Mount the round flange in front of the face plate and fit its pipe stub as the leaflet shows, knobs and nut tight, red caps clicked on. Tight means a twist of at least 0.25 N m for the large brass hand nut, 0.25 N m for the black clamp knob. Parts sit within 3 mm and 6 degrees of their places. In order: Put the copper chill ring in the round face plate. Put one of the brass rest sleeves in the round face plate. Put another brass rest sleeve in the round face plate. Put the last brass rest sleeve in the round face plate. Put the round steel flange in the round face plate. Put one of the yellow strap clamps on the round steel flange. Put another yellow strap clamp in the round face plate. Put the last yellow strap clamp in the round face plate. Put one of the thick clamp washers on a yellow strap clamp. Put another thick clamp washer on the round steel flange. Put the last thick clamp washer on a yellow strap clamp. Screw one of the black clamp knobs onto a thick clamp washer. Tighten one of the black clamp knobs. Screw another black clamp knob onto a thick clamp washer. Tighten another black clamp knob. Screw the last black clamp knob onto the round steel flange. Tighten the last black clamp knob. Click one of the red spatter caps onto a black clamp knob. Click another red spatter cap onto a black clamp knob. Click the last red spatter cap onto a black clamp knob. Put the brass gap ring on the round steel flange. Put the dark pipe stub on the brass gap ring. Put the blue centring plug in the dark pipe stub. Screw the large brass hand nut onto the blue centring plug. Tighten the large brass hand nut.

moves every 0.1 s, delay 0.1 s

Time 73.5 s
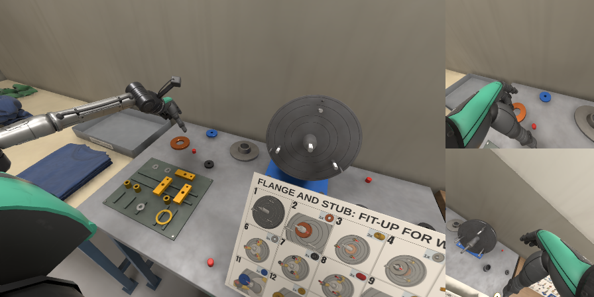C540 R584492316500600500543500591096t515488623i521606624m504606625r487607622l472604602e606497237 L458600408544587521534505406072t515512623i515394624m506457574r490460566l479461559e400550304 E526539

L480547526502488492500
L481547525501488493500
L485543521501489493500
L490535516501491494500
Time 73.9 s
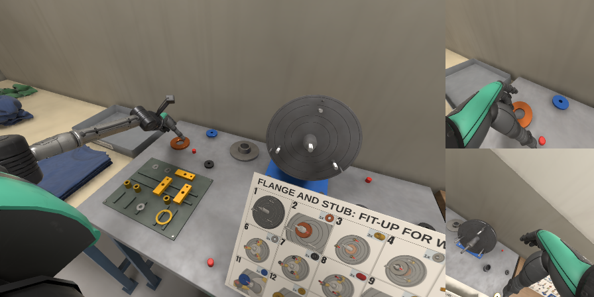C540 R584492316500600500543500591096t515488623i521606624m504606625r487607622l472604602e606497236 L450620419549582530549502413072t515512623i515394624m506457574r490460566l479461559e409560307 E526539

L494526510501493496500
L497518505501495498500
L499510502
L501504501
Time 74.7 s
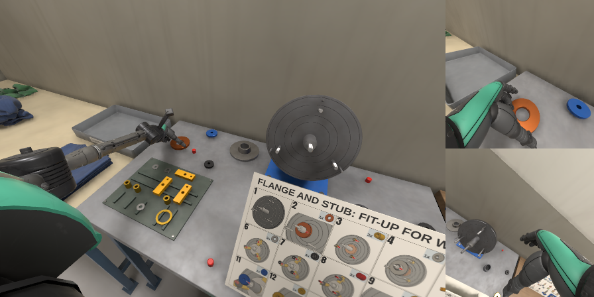C540 R584492316500600500543500591096t515488623i521606624m504606625r487607622l472604602e606497236 L448631423551579535557500418072t515512623i515394624m506457574r490460566l479461559e414566309 E526539

hold
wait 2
L501504503
L502509505501500499500
L502514504e512504506
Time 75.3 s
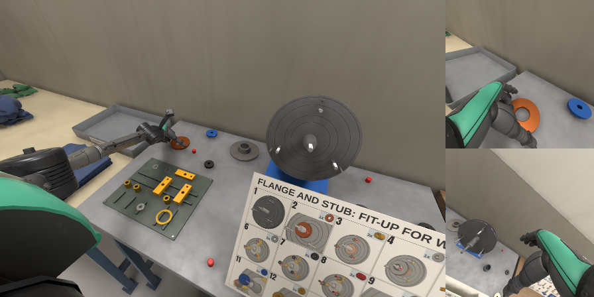C540 R584492316500600500543500591096t515488623i521606624m504606625r487607622l472604602e606497237 L448633424551578535557500418072t515512623i515394624m506457574r490460566l479461559e416567310 E526539

L500515502500500500500e510503505
L500511501
L500506500
hold
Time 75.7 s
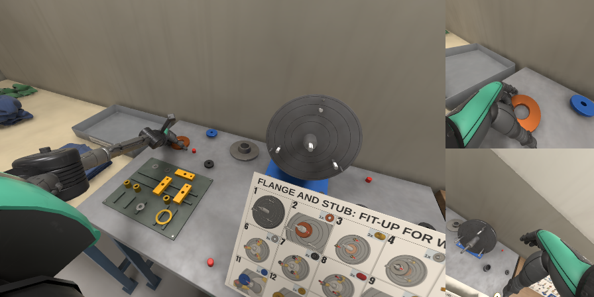C540 R584492316500600500543500590096t515488623i521606624m504606625r487607622l472604602e606497236 L448638425551578535557500417072t515512623i515394624m506457574r490460566l479461559e420568311 E526539

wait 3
Lt500495501i500505501
Lt500489502i500511502
Lt500492501i500509501
Lt500494500i500506500
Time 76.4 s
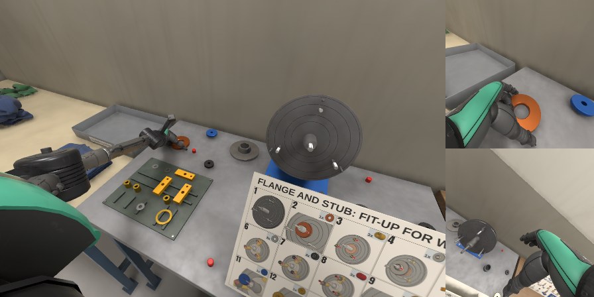C540 R584492316500600500543500591096t515488623i521606624m504606625r487607622l472604602e606497237 L448638425551578535557500418061t516505624i515402625m506457574r490460566l479461559e420568311 E526539

Lt500493501i500508501
Lt500477502i501524502m501500497r500500498l500499498
Lt500463500i501538499r500500497l500500497
Lt500465500i501535499m500500497r500500497l501500497
Lt501463499i502538498m500500497r500500497l501500498
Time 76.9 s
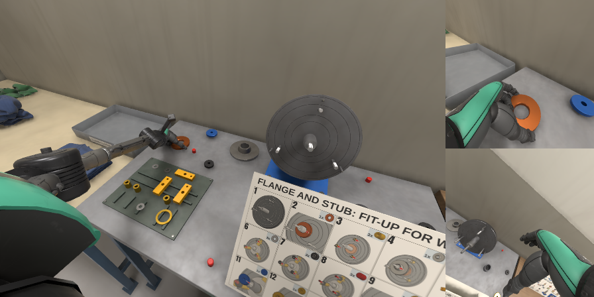C540 R584492316500600500543500591096t515488623i521606624m504606625r487607622l472604602e606497237 L448637425551578535557500418057t516502625i515404625m507456571r490460564l479461557e420568311 E526539

Lt500462498i502539497m500500497r500500497l501500498
Lm500500497r500500497l500500498
hold
Lm500500497r500500497l500500498
L500496499
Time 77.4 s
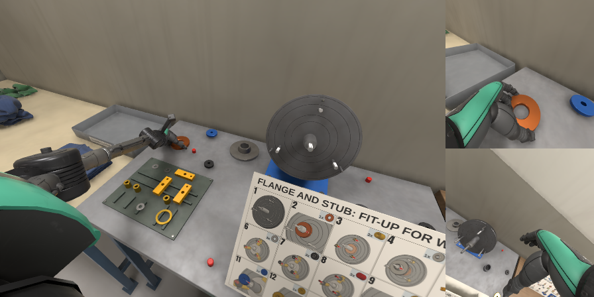C540 R584492316500600500543500591096t515488623i521606624m504606625r487607622l472604602e606497237 L448637425551578535557500418057t516502625i515405625m506456567r491460560l479461554e420568311 E526539

L500488499501502501500t500464498i502538498m500500497r500499498l500499498
L505478495503505502500
L514469487507510504500
L521465478508514506500t504464499i503537498m500499499r499499499l500499499
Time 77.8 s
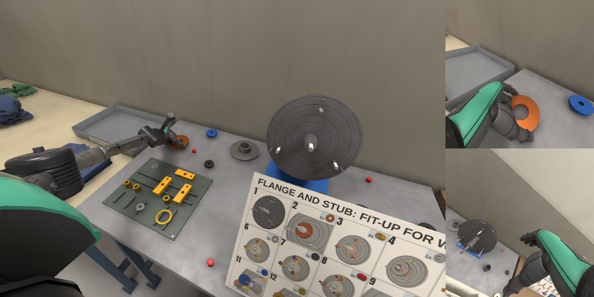C540 R584492316500600500543500591096t515488623i521606624m504606625r487607622l472604602e606497236 L449634423551579535554502416057t513502625i514405625m506456564r491460558l479460552e416566309 E526539

L526464473509516506500
L528464471509517506500
L530465470509517507500t505464499r500498499l500499500
L530464471509517507500
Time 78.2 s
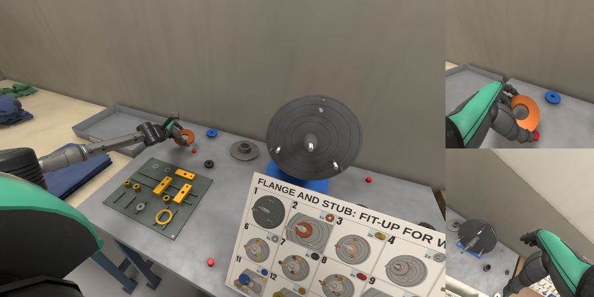C540 R584492316500600500543500591096t515488623i521606624m504606625r487607622l472604602e606497236 L460619412551579534531520407057t513502625i515405625m506455563r490459557l478459551e402559302 E526539

L531464470509517507500
L531464468509517507500
L532464468509517507500
L532465468509517507500
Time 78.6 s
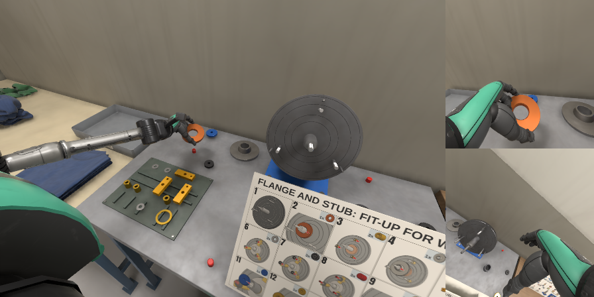C540 R584492316500600500543500591096t515488623i521606624m504606625r487607622l472604602e606497236 L473605399549581533506534406058t515503625i515405625m506455563r490457556l478458551e396552298 E526539

L532466468509517507500
L532468468509517506500
L532470468509517506500
L531472468509516506500
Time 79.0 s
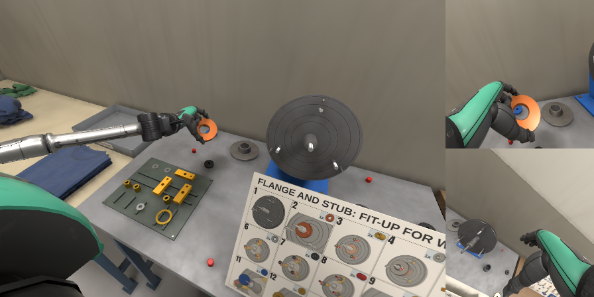C540 R584492316500600500543500591096t515488623i521606624m504606625r487607622l472604602e606497236 L485593388548582532484544412058t515503625i515405625m506455563r490457556l478458551e394548297 E526539

L531473467509516506500
L530475467509517507500
L531477467509517507500
L530479467509517506500
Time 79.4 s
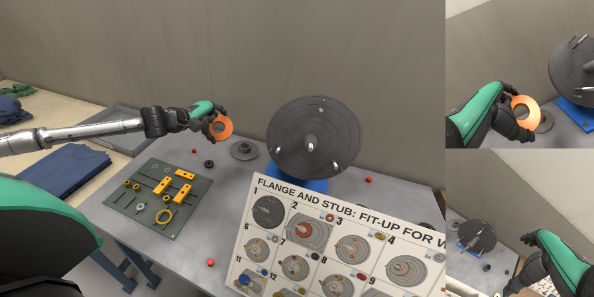C540 R584492316500600500543500591096t515488623i521606624m504606625r487607622l472604602e606497236 L498583375548582531459552425058t516503625i515405626m506455563r490457556l478458551e393545297 E526539

L530481467509517506500
L530483467509516506500e506497508
L530485466509516506500
L530486466509517506500
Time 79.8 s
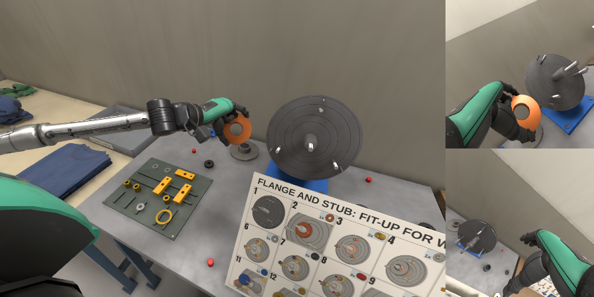C540 R584492316500600500543500591096t515488623i521606624m504606625r487607622l472604602e606497236 L512575359547583531436556447058t516503625i515406626m506455563r490457556l478458551e396544300 E526539

L529489466508517506500
L529490467509517505500t500463499
L529493466509517505500
L530493467509517505500
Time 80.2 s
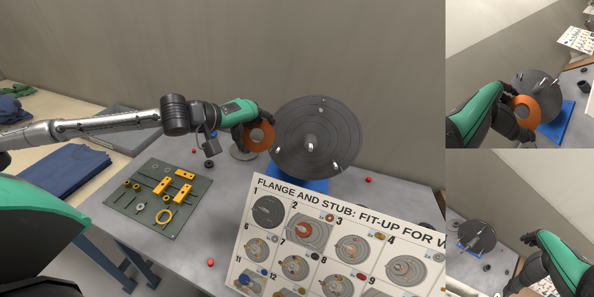C540 R584492316500600500543500591096t515488623i521606624m504606625r487607622l472604602e606497236 L525571346547583531422555472058t517503625i515406626m506455563r490457556l478458551e401547306 E526539

L530494467509516506500
L531494470509516506500t500462498
L531495472509516506500
L529497478508515505500
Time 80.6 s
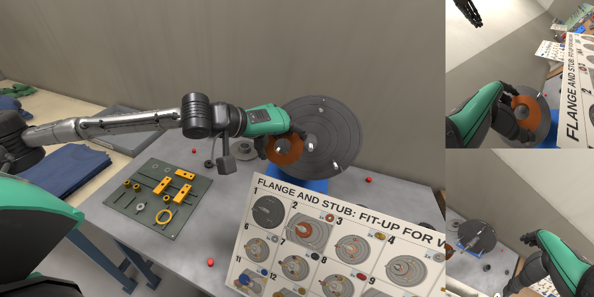C540 R584492316500600500543500591096t515488623i521606624m504606625r487607622l472604602e606497236 L538570333547583530413550498058t517503625i516406626m506455563r490457556l478458551e412549314 E526539

L525499485507512504500
L518501495504508502500
L511502503502504500500e511498506
L505503506t499463499i501535498e506498503
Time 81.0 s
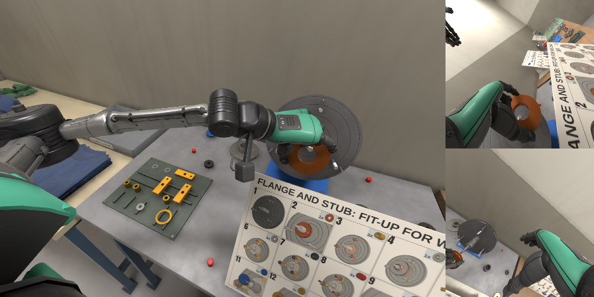C540 R584492316500600500543500590096t515488623i521606624m504606625r487607622l472604602e605497236 L547570328547583530412544516058t517503625i516406626m506455563r490457556l478458551e420549318 E526539

L502500504
L500498501500500500500
hold
Lt499461498
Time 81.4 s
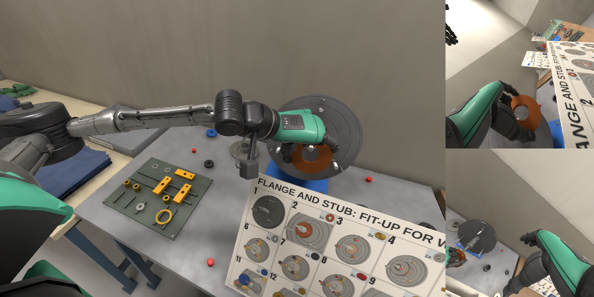C540 R584492316500600500543500591096t515488623i521606624m504606625r487607622l472604602e606497236 L549571330547583530412544516058t517504625i515406626m506455563r490457556l478458551e421548319 E526539

Lt499460498i503536498
hold
hold
L502500503503499499500
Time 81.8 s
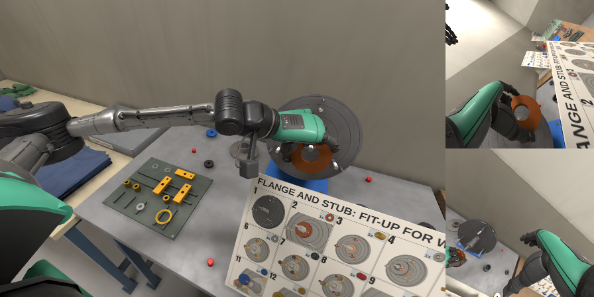C540 R584492316500600500543500591096t515488623i521606624m504606625r487607622l472604602e606497236 L549571330547583530412545516058t516504624i517406626m506455563r490457556l478458551e421548319 E526539

L504502506505498499500
L505502507505498499500
L505501506505499498500
L504501505504499498500
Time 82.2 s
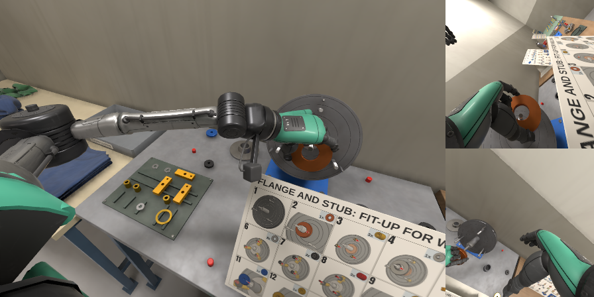C540 R584492316500600500543500591096t515488623i521606624m504606625r487607622l472604602e606497236 L550572333548580536412545517058t516504624i517406626m506455563r490457556l478458551e422551319 E526539

L502501505503499499500
L504503509502499500500
L507505514
L509508518t501460498i500536497
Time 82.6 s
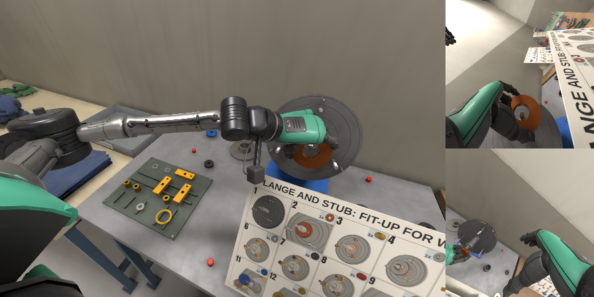C540 R584492316500600500543500591096t515488623i521606624m504606625r487607622l472604602e606497237 L552574336548578539412545517058t516504624i517406626m506455563r490457556l478458551e425552320 E526539

L509508520
L508507517
L506505513
L503502509
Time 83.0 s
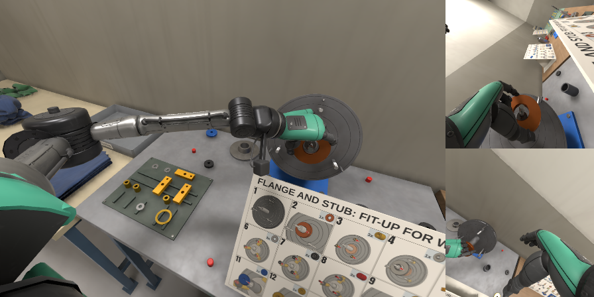C540 R584492316500600500543500590096t515488623i521606624m504606625r487607622l472604602e605497236 L556578344548579539412545517058t516504625i515406626m506455563r490457556l478458551e429552321 E526539

L502500506
L501500503
L501500502
L501500502
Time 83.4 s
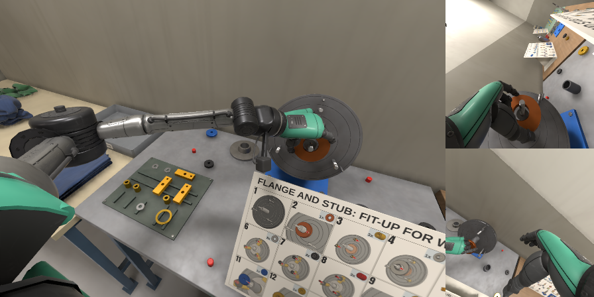C540 R584492316500600500543500591096t515488623i521606624m504606625r487607622l472604602e606497236 L557579347548578539412545517058t516504625i515406626m506455563r490457556l478458551e430552321 E526539

L502499503
L501499502
L500499501
hold
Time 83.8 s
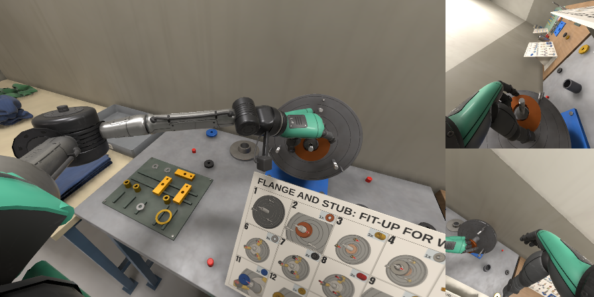C540 R584492316500600500543500591096t515488623i521606624m504606625r487607622l472604602e605497236 L558580348548578539412545517058t516504625i515406626m506455563r490457556l478458551e431552322 E526539

hold
Lt499461498i502535497
hold
hold
Li502534498
L500497499t499462499i502533498
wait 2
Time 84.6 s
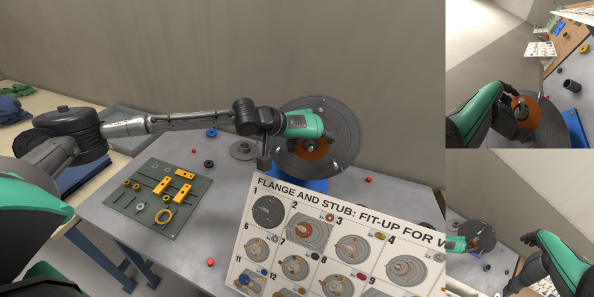C540 R584492316500600500543500591096t515488623i521606624m504606625r487607622l472604602e605497236 L558580348548578539412545517058t516504624i515407626m506455563r490457556l478458551e431552322 E526539

hold
L502501506
L506505513
L509509520e514494505
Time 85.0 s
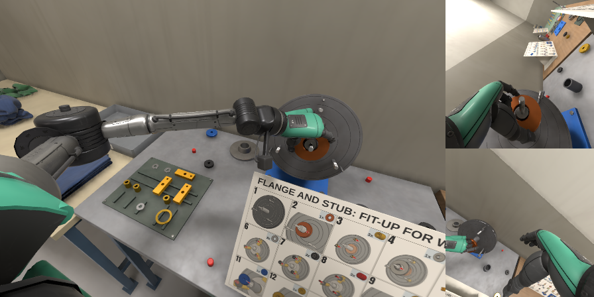C540 R584492316500600500543500591096t515488623i521606624m504606625r487607622l472604602e606497237 L559581351548579539412545517058t516504624i516407626m506455563r490457556l478458551e433552322 E526539

L512510524
L511510524
L510509522
L508506517
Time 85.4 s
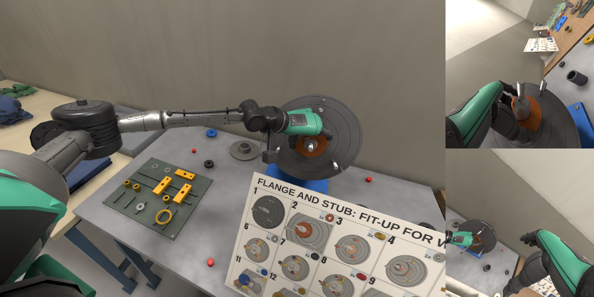C540 R584492316500600500543500590096t515488623i521606624m504606625r487607622l472604602e606497236 L564586360548579539412545517058t516504624i516407626m506455563r490457556l478458551e439550324 E526539

L506504512
L503502508
L502500505
L501499502
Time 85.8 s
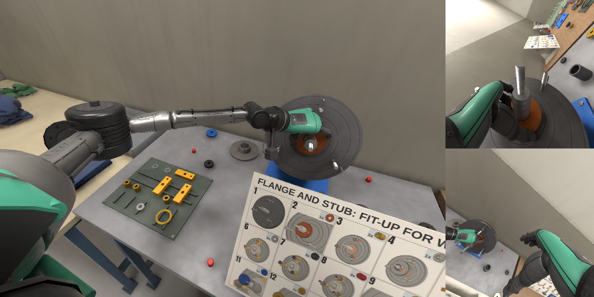C540 R584492316500600500543500590096t515488623i521606624m504606625r487607622l472604602e606497236 L566588364548579539412545517058t517504624i516407626m506455563r490457556l478458551e443551324 E526539

hold
hold
hold
L501500502t498480502i500516501
Lt500499500i500500501
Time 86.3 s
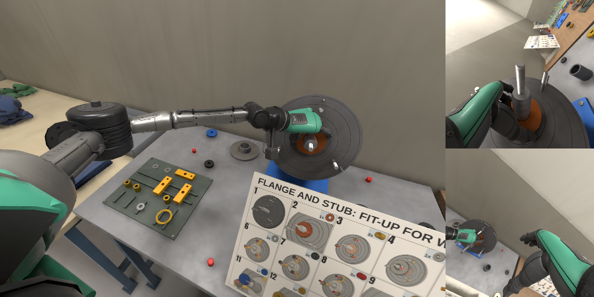C540 R584492316500600500543500591096t515488623i521606624m504606625r487607622l472604602e606497237 L566588365548578539412545518059t517505624i516407626m506455563r490457556l478458551e443551325 E526539

Lt500501500i500499500
Lt499500500i499498499
Lt499500501i499497500
Lt499500501i499496500
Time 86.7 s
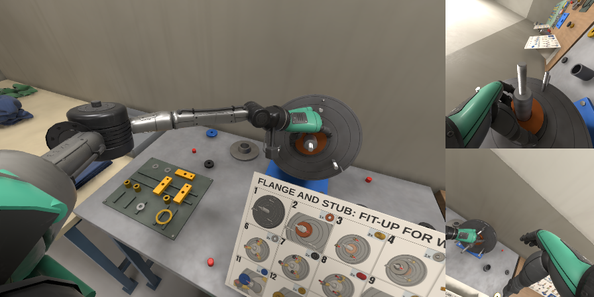C540 R584492316500600500543500591096t515488623i521606624m504606625r487607622l472604602e606497237 L566588365549578539413545518065t518510624i517405626m506455563r490457556l478458551e443551325 E526539

Lt498503499i499489497m500501504r500501502l501502502
Lt497502499i499489496m500501507r500502506l500501503
Lt497502499i499492497m500501507r500500505l500502505
Lt498500500i499498500m500500506r500501503l500501504
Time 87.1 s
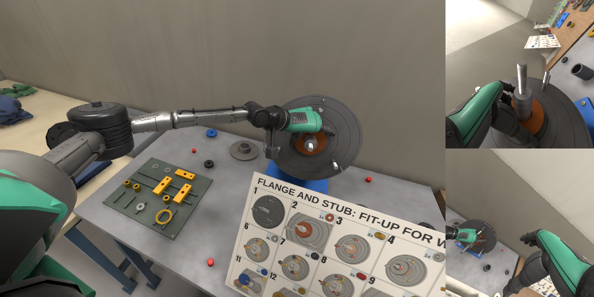C540 R584492316500600500543500591096t515488623i521606624m504606625r487607622l472604602e606497237 L566588365548578539413545518073t515513623i516393623m506457569r490459561l478460555e443551325 E526539

Li500501501m500500504r500500502
Lt500499500m500500503r500500502l500500502
Lr500500502
Lr500500502l501500502
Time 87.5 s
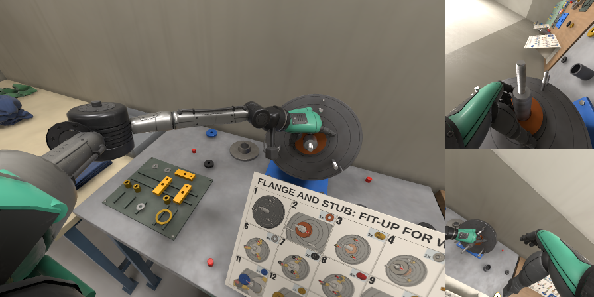C540 R584492316500600500543500591096t515488623i521606624m504606625r487607622l472604602e606497237 L566588365548578539412545518071t515512623i515394624m506457574r490459563l478460558e443551325 E526539

Lr500500502
hold
Lr500501501
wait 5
L496496493e494492501
